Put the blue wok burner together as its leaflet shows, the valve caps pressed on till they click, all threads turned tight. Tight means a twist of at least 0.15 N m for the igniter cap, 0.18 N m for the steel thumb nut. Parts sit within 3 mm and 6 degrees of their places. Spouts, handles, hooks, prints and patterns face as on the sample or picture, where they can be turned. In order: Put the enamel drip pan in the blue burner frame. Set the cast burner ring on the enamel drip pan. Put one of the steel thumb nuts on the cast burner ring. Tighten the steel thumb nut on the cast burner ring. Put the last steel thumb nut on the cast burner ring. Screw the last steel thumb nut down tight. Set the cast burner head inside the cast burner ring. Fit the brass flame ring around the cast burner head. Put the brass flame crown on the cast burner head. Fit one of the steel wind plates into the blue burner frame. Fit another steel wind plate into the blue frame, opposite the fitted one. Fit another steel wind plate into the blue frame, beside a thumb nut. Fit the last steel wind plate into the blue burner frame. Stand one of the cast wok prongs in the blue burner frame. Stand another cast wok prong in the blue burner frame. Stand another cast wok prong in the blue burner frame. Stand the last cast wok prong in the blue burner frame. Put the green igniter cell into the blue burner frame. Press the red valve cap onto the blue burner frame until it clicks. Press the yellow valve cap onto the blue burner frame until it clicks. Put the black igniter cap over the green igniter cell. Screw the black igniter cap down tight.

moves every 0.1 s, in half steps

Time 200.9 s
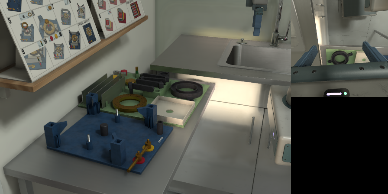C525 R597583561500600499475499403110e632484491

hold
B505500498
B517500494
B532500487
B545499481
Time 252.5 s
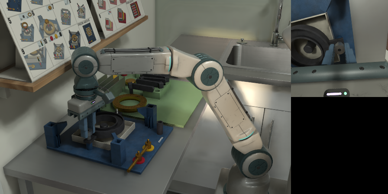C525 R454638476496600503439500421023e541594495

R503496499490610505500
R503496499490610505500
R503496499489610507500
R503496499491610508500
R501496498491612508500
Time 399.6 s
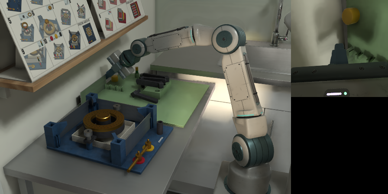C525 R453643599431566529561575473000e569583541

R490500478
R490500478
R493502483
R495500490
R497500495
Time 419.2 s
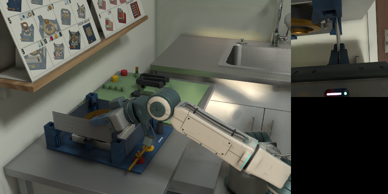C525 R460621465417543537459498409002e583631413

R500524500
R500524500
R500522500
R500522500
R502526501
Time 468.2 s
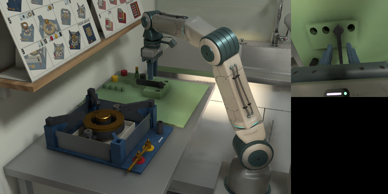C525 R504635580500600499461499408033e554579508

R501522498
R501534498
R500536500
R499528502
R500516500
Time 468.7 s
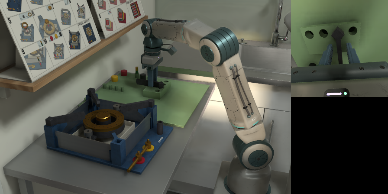C525 R504643580500600499461499408033e554579508

R500506500
hold
R500500500
hold
R500500500500500500467
hold
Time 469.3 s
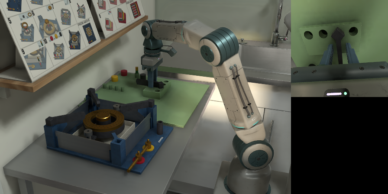C525 R504644580500600499461499408014e554579508

hold
hold
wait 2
R500490500e497502495
R500476500e499500496
R500462500e503498499
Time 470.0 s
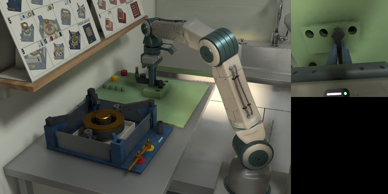C525 R504641580500600499461499408010e553580508

R499452497502502501500e506498500
R493444477500508500500e513494492
R488440452500514500500e523490482
R483446429500518500500
R477454413498520499500
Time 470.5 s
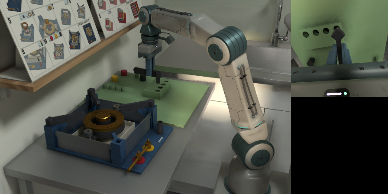C525 R501627568500600500451500413010e559577504

R473460407498520499500
R471466405498518499500
R473470401498518499500
R474472402498518499500
R474476402498518499500
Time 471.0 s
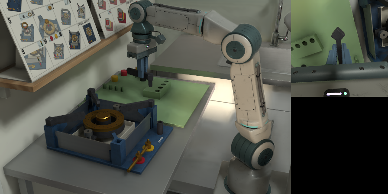C525 R494619542501600499437500423010e568575500

R472478403501518498500
R471480400500518500500e502500480
R473484399500518500500
R473490399500518500500
R473496401498518499500
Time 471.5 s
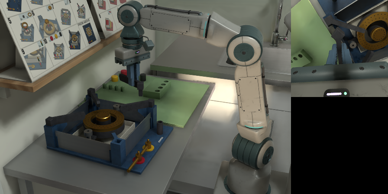C525 R487615515502600499424501434010e570575495

R473500399498518499500
R473502399500518500500
R475504400501520503500
R475508400499520502500
R474510402500518500500e478514451
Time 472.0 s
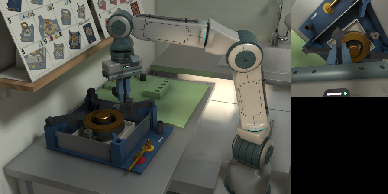C525 R480617488501600499414501449010e566576487

R474514404500518500500e475518446
R478516411500520500500
R481516427499518502500
R486516445499514502500
R491512462500510500500
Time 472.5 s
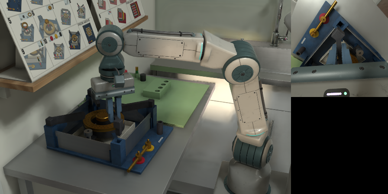C525 R475622468501600500407501463010e561580476

R495506482500506500500
hold
hold
R500498500
R500500500
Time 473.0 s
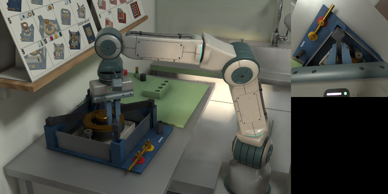C525 R475623466501600500406501465010e560581474

R500504500
R502510501
R502512501
R500512500
R500522500
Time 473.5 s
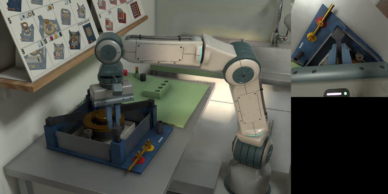C525 R475626466501600500406501465010e561581474

R500528500
R500526500
R500516500
hold
hold
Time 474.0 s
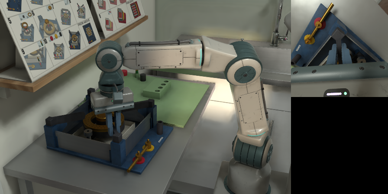C525 R475632466501600500406501465010e562581474

R500502500500500500514
hold
hold
hold
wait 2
R500476500
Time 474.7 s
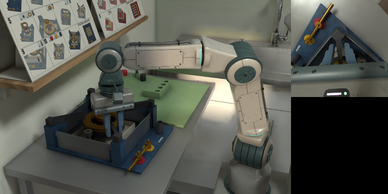C525 R475632466501600500406501465024e562581474

R500452506
R501448538505496504500
R500458571511494506500
R505470598513494506500e515488526
R507484609513494506510
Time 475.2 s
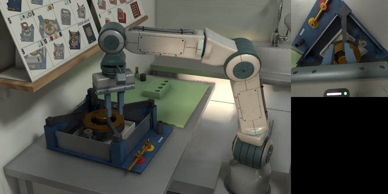C525 R475621479497600506408500461024e563579479

R510494614513494506500
R509500616513496506500
R510506614513496506500
R512508615513496506500
R512508615511496504500
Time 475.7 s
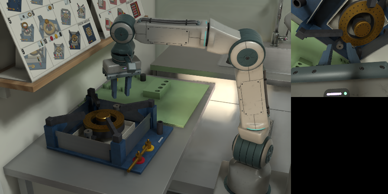C525 R477621510491598517410499457034e569575490

R511508612511496504500
R511510612513494506500
R514510614513494506500
R512510613511496506500e504498514
R511510612511496506500e494500506
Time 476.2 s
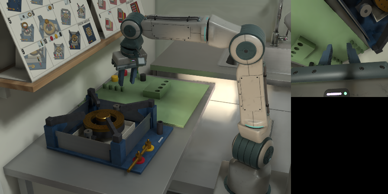C525 R480624541485595526412499453034e572574497

R511512611511496506500e488502505
R512510613511496506500e482504505
R511510612511496506500e475506505
R511512612511496506500e468508509
R512512613510496507500e463510511
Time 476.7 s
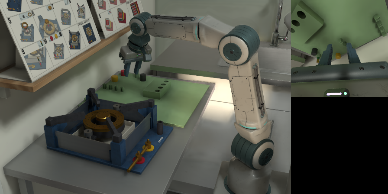C525 R483627572479592534414499449034e565576499

R511512612512494508500
R511512612513494506500
R509512612511496506500
R509512612510496507500
R507514611512494508500
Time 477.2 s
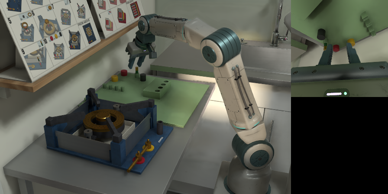C525 R485631602472587541416499445034e553579507

R506514600513494506500
R502514587511496506500
R501510563507498504500
R499508544505498504500
R500504521
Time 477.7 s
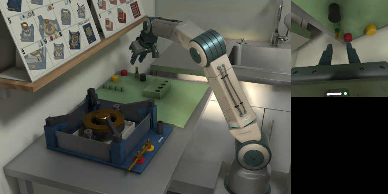C525 R486634623466582546419499442034e547584518

hold
hold
hold
R497510501
R497520501502500501500
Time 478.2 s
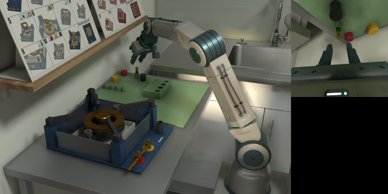C525 R486635624466582547419499442034e547584519

R500528500
R501526498
R500522500
R500516500
hold
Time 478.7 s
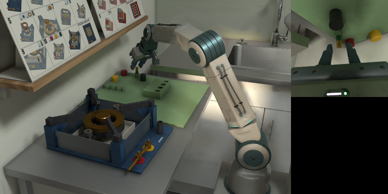C525 R486641624466581547419500442034e546584518

hold
hold
R500500500500500500466
hold
hold
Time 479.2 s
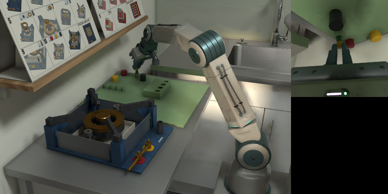C525 R486641624466581547419500442010e546584519

hold
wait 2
R500488500
R500474500
R501460498e497500497
R502454494
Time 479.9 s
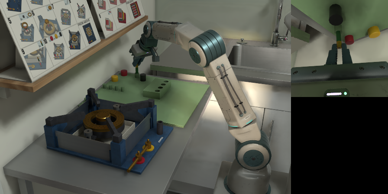C525 R486637624466581547419499442010e546584518

R508450469
R519450439
R523454413
R524462403500500500500
R525472395e625464468
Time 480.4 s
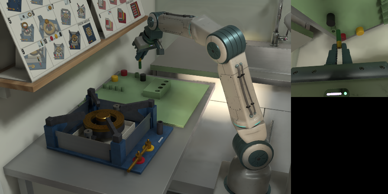C525 R490624607465581548419500442010e562577507

R526478393
R524484392
R522488392
R524488392
R524488390501500498500
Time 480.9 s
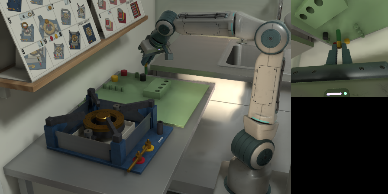C525 R497620578465581548419500442010e598574514

R524490390
R523492388499500497500
R523492388
R521494387
R520496389e524506503
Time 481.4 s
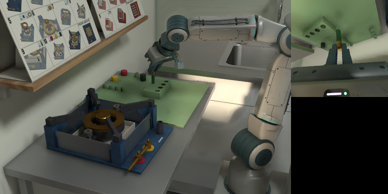C525 R504617548466581548419501442010e612576515

R519498388e513504504
R519500388e506502500
R515506385499500497500e498500493
R511512386e488496490
R505520390e481492488
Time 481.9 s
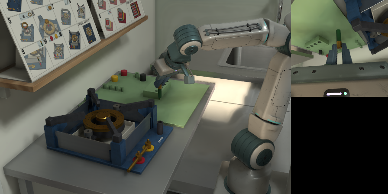C525 R508618519467581548419502442010e613577515

R499530403500500500500e475492486
R494536420499500502500e473492485
R493532441
R495524463
R497514482
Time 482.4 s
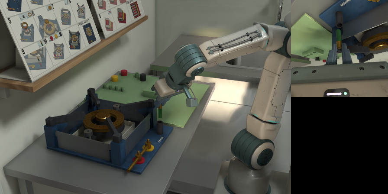C525 R508626500466581549419501442010e607575511

hold
hold
hold
R498506499497500501500
R498512499
